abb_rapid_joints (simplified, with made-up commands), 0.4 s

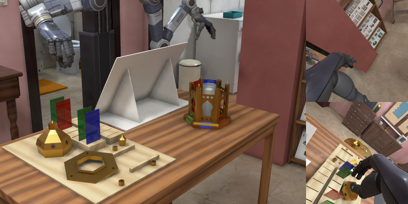R joints 93 83 -70 57 98 -67 -38, 422 -669 262, 11 0 -99, 99 -7 11, 13, tips 15 33 124, 24 61 125, 6 61 125, -10 40 66, -22 39 59. L joints 79 20 -11 119 9 -102 -3, 243 548 172, 0 0 -100, -50 -86 0, 96, tips 15 12 123, 21 -106 124, 4 -106 125, -13 -107 122, -28 -104 102. Torso joints 607. Base. Camera 1395 -1450 553, -58 75 -33, 79 61 1
T_ROB_R: MoveAbsJ [92.8,82.9,-69.6,56.7,98.3,-67.5,-37.6], v10, fine, tool0;
T_ROB_R: g_MoveTo 13.4;
T_ROB_R: Set_thumb [15.1,32.5,124.2];
T_ROB_R: Set_index [24.3,60.6,125.2];
T_ROB_R: Set_middle [6.1,61.3,125.3];
T_ROB_R: Set_ring [-9.9,40.2,65.6];
T_ROB_R: Set_little [-21.6,39.3,59.3];
T_ROB_L: MoveAbsJ [79.4,20.3,-11.1,119.1,8.7,-102.1,-3.2], v10, fine, tool0;
T_ROB_L: g_MoveTo 96.0;
T_ROB_L: Set_thumb [15.1,12.0,123.1];
T_ROB_L: Set_index [21.1,-105.7,124.2];
T_ROB_L: Set_middle [4.0,-106.2,125.3];
T_ROB_L: Set_ring [-12.5,-106.9,121.5];
T_ROB_L: Set_little [-28.1,-104.4,102.2];
Set_torso [607.2];
Set_base [0.0,0.0,0.0];

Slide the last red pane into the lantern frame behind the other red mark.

T_ROB_R: MoveAbsJ [93.1,72.3,-73.5,53.2,95.8,-59.5,-46.5], v300, fine, tool0;
T_ROB_R: g_MoveTo 13.8;
T_ROB_R: Set_thumb [15.2,32.6,124.3];
T_ROB_R: Set_index [24.5,61.1,125.1];
T_ROB_R: Set_middle [6.1,61.5,125.3];
T_ROB_R: Set_ring [-9.9,40.1,65.3];
T_ROB_R: Set_little [-21.3,39.3,58.7];
T_ROB_L: MoveAbsJ [79.4,20.2,-11.2,119.1,8.7,-102.0,-3.2], v10, fine, tool0;
